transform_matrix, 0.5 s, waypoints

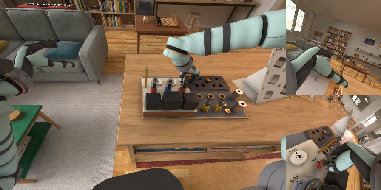R 481 -296 145, 0 0 -100, -6 -100 0, 25, tips 12 19 104, 18 57 105, 4 56 105. L 491 150 325, 59 -75 -30, -81 -53 -25, 81, tips 13 10 103, 18 -89 104, 3 -89 105. Base. Camera 157 -16 512, 61 -14 -78, -19 -98 3
right matrix: 0.998 -0.058 0.000 0.481 -0.058 -0.998 -0.004 -0.296 0.001 0.004 -1.000 0.145; gripper: 0.025; thumb: 0.012 0.019 0.104; index: 0.018 0.057 0.105; middle: 0.004 0.056 0.105
left matrix: -0.023 -0.810 0.585 0.491 -0.390 -0.532 -0.752 0.150 0.921 -0.245 -0.303 0.325; gripper: 0.081; thumb: 0.013 0.010 0.103; index: 0.018 -0.089 0.104; middle: 0.003 -0.089 0.105
base: 0.000 0.000 0.000

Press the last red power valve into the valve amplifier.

right matrix: 1.000 -0.028 0.000 0.479 -0.028 -1.000 -0.005 -0.298 0.000 0.005 -1.000 0.183; gripper: 0.032; thumb: 0.012 0.015 0.104; index: 0.018 0.061 0.105; middle: 0.004 0.060 0.105
left matrix: -0.023 -0.810 0.585 0.490 -0.390 -0.532 -0.752 0.150 0.921 -0.246 -0.304 0.325
